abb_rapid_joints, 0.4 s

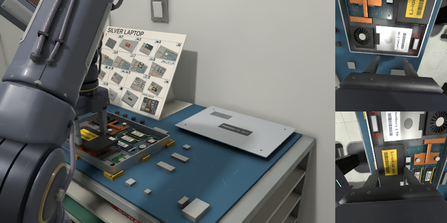R joints -35 54 13 93 -32 53 -23, 382 110 61, 0 0 -100, 100 1 0, 72. L joints 12 26 4 110 -32 45 -75, 421 278 62, 0 0 -100, -100 0 0, 64. Torso joints 530. Base. Camera -31 -531 431, 69 61 -39, 66 -75 -2
T_ROB_R: MoveAbsJ [-35.0,53.9,13.0,92.9,-31.5,52.9,-23.2], vmax, fine, tool0;
T_ROB_R: g_MoveTo 71.5;
T_ROB_L: MoveAbsJ [11.6,26.0,4.3,110.4,-31.6,45.3,-75.2], vmax, fine, tool0;
T_ROB_L: g_MoveTo 64.0;
Set_torso [530.0];
Set_base [0.0,0.0,0.0];

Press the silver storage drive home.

T_ROB_R: MoveAbsJ [-32.9,56.4,13.9,90.6,-29.6,54.7,-25.5], vmax, fine, tool0;
T_ROB_R: g_MoveTo 66.6;
Set_base [-0.1,0.0,0.0];
